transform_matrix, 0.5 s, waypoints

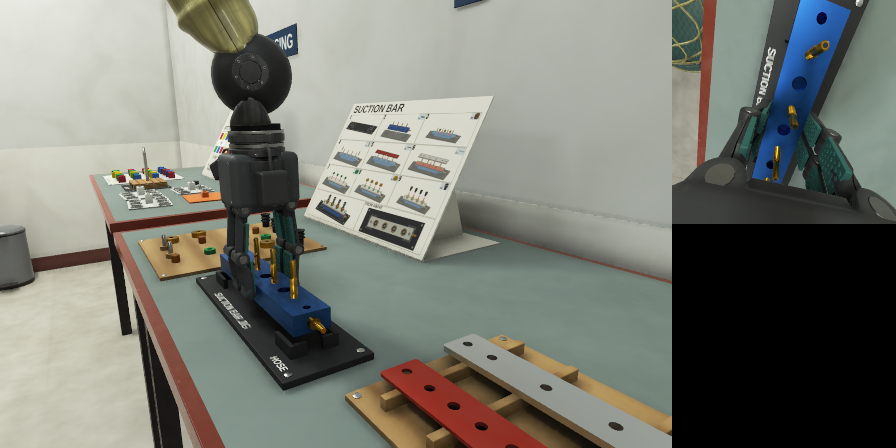R 650 -211 833, 0 0 -100, 100 -10 0, 42. Camera 422 -679 1019, 57 79 -24, 81 -59 -2
matrix: 0.095 0.995 0.002 0.650 0.995 -0.095 -0.004 -0.211 -0.004 0.002 -1.000 0.833; gripper: 0.042

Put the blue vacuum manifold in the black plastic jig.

matrix: 0.095 0.995 0.002 0.651 0.995 -0.095 -0.004 -0.208 -0.004 0.003 -1.000 0.827; gripper: 0.032
